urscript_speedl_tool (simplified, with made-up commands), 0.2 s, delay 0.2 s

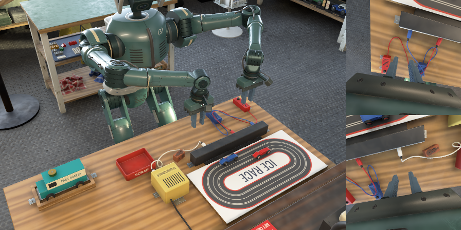R 103 906 1066, 0 100 -1, -85 -1 -53, 28. L 325 897 1211, 0 100 1, -86 0 -52, 28. Base. Camera 1842, 0 63 78, 100 0 0

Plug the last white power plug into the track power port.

right: speedl(in_tool([-0.001, 0.000, -0.002, 0.00, 0.00, 0.00]), a=5)
right: rq_move(189)
left: speedl(in_tool([0.000, 0.000, 0.000, 0.00, 0.00, 0.00]), a=5)
left: rq_move(189)
set_base([0.000, 0.000, 0.00])
